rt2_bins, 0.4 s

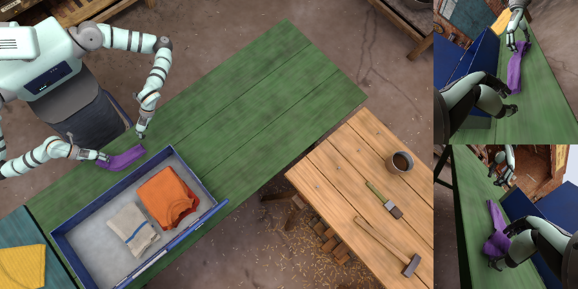R 467 -43 28, 22 19 -96, 72 63 29, 58, tips 12 3 104, 18 73 105, 3 73 106. L 499 179 77, 0 0 -100, -48 88 0, 24, tips 13 -21 104, 18 -58 106, 3 -58 105. Base. Camera 1084 82 1470, -23 21 -95, 63 77 2

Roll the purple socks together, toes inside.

0 126 127 134 107 150 127 80 128 130 128 128 128 128 128 128 128 128 128 128 128 128 128 179 128 128 128 128 128 128 128 128 128 128 128 128
